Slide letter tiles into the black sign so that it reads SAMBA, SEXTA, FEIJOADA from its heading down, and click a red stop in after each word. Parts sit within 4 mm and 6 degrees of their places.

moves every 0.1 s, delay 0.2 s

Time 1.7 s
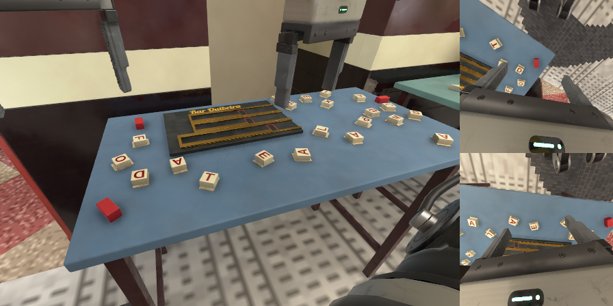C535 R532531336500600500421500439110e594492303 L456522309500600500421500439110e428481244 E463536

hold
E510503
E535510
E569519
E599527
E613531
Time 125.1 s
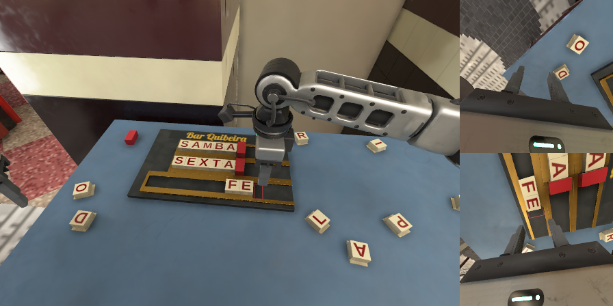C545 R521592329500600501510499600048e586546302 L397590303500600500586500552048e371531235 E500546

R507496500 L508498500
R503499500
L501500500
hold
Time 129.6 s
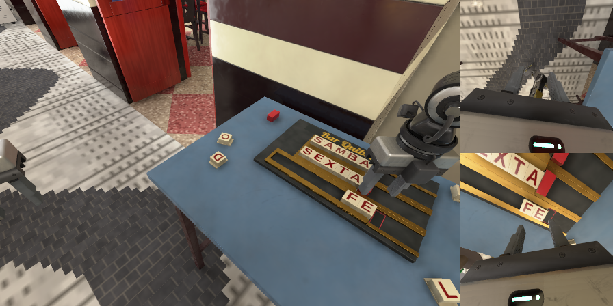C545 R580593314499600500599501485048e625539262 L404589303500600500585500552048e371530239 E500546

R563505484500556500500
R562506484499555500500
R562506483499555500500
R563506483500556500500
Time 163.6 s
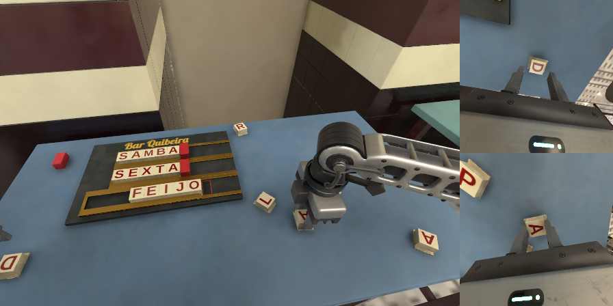C545 R542609310500600500506500400033e608555282 L394602287500600500515500401048e372531220 E500546

R476489511500459500500
R473495512500453500500
R472499512500451500500
R472500512500450501500
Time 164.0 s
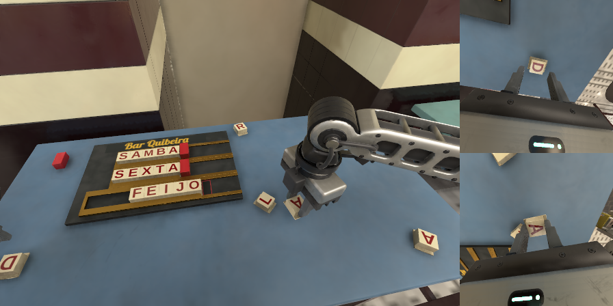C545 R535601313500600500547500412033e603551289 L394602287500600500515500401048e372531220 E500546

R472500512500450501500
R472499512500449500500
R472499512501449500500
R472500512501450501500
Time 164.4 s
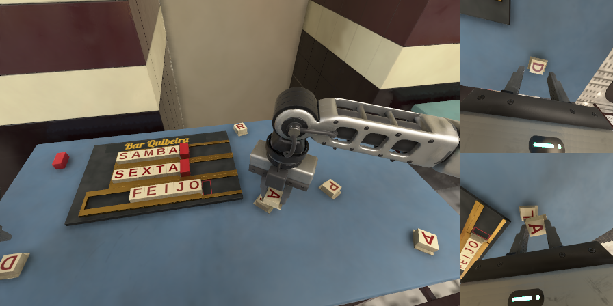C545 R523601318500600500594500466033e592550297 L394602287500600500515500401048e372531220 E500546

R472500512500450501500
R472500512500450500500
R472500512500450500500
R473500512500450500500
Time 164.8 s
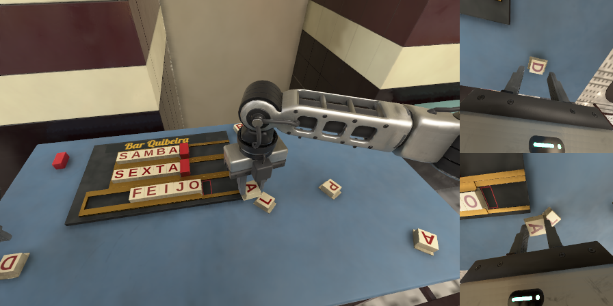C545 R511601323500600500592500539033e580548303 L394602287500600500515500401048e372531220 E500546

R473500512500450501500
R473499511500452501500
R476500510501456500500
R481503509501464500500
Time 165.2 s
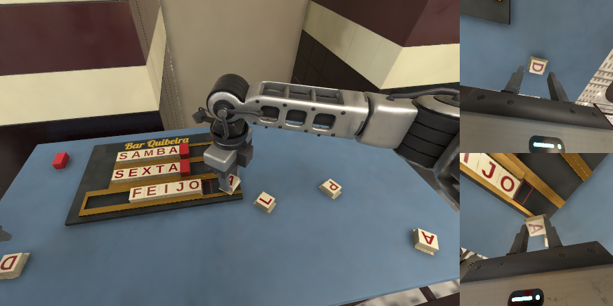C545 R499601328500600499542501591033e568545307 L394602287500600500515500401048e372531220 E500546

R486506507500474501500
R491510503500484501500
R496513501500492500500
R499514500
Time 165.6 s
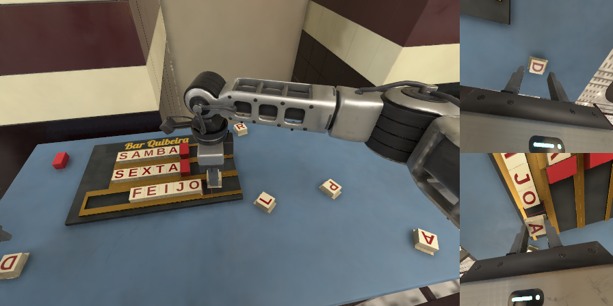C545 R490602332500600500490500599033e559544308 L394602287500600500515500401048e372531220 E500546

R500513501
R500509500
R500504500
hold
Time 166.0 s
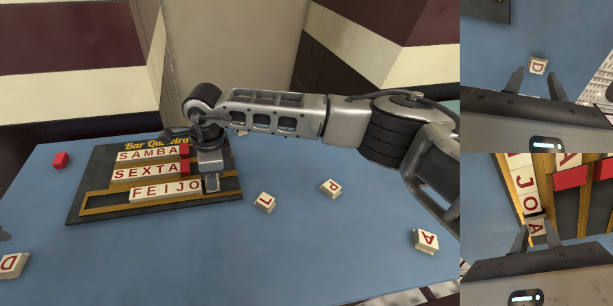C545 R489608332500600500482500598033e557546307 L394602287500600500515500401048e372531220 E500546

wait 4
R500501500
R500502500
R500504500
R500505500
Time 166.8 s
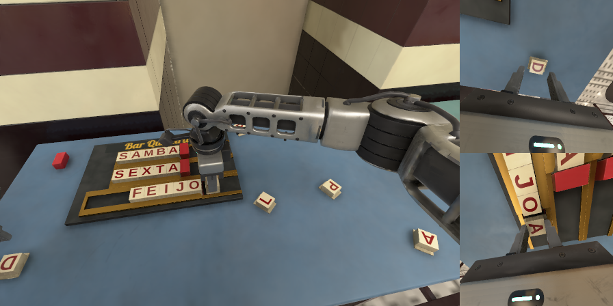C545 R489609332500600500483500598033e557547307 L394602287500600500515500401048e372531220 E500546

R500504500
L500500500
hold
hold
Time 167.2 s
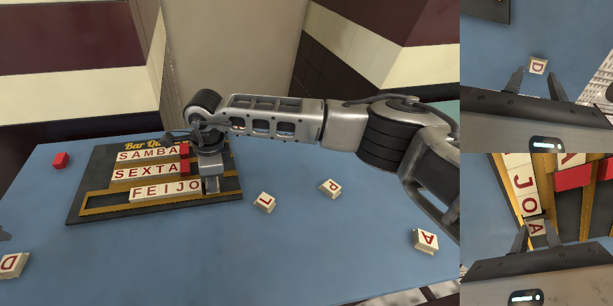C545 R489610332500600500483500598033e557547307 L394602287500600500515500401048e372531220 E500546

R494502499
R487501498 L500502500
R481501496 L499511499
R479501496 L498521498
R481501496 L498524498
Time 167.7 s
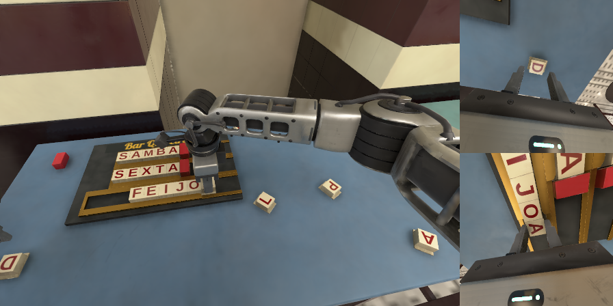C545 R486610332500600500483500598033e554547307 L394603287500600500515500401048e372531220 E500546

R486501497 L499522499
R493501498 L500515500
R497501500500499500515 L500507500500500500474
R499501500
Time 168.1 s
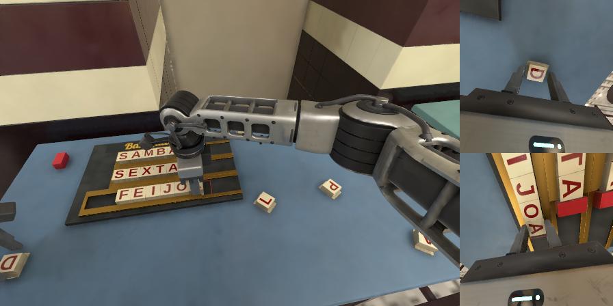C545 R479610330500600500483500598033e547547307 L393613286500600500515500401048e372530222 E500546

R500501500500500500500 L500500500
hold
R500500500
hold
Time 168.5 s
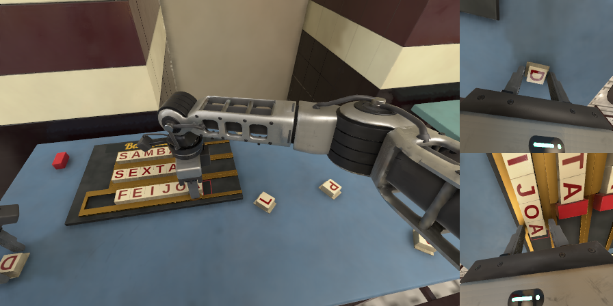C545 R479610330500600500482500598048e546547306 L393614286500600500515500401043e372530223 E500546

R500499500 L500498500
R500491500 L500489500
R502483500 L501478501500502500500
R512484497500502500500 L510474504500509500500
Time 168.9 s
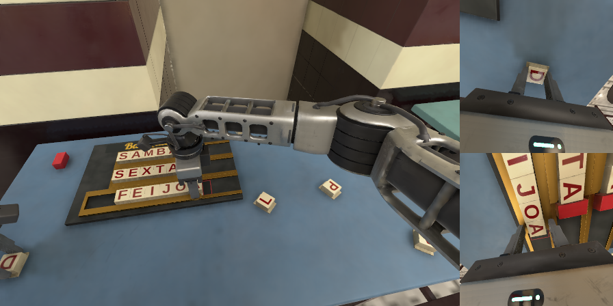C545 R479610330500600500482500598048e546547306 L393613286500600500515500401033e372530223 E500546

R525490494500504500500 L521476510500519500500
R542494491500506500500 L537483518500533500500
R556495487500508500500 L549489523500545500500
R565497484499509500500 L555495526500551501500
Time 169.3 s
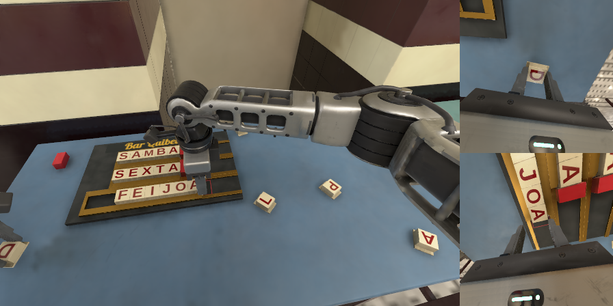C545 R486604328500600500486500599048e553545308 L399603289500600500495500400033e372530223 E500546

R568499483499510500500 L557498527500553500500
R568500483499510500500 L558500527500554500500e513500570
R568501483500510499500 L558500527500553500500e521498569
R568501483499510499500 L558499528500553500500e528497567
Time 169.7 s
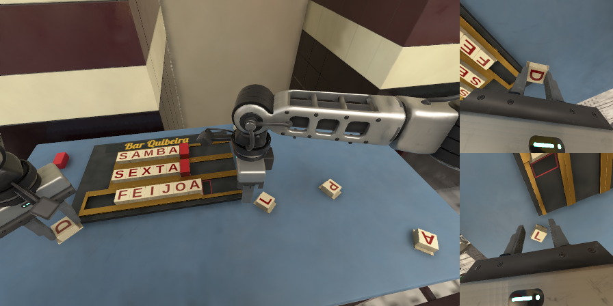C545 R513602322499600500500500600048e580544304 L423601300500600500427500432033e372531247 E500546

R568501483499510499500 L558500527500554499500e535500562
R568500483499510500500 L558500527500554499500e540499557
R568500482499510500500 L558500527500554499500e545499552
R568500483500510500500 L558500528501554499500e549500546
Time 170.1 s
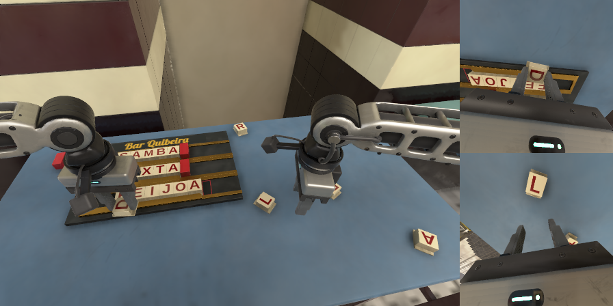C545 R542603315500600500514500599048e606542289 L448601312500600500400500505033e384530276 E500546

R568501483500510499500 L558500527501553499500e551500540
R567500483499510499500 L555500525501551500500
R567500483499510500500 L550500524501547500500
R564500484500510500500 L540503519500538500500
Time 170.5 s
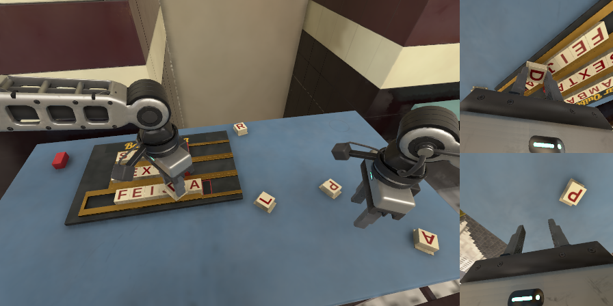C545 R571602308500600500529500596048e625537265 L472600324500600500433500574033e404530296 E500546

R559500485500509499500 L529506514500528499500
R547500488500507499500 L517510509501517499500
R534500492500505500500 L507514505501508500500
R520500495 L502515502
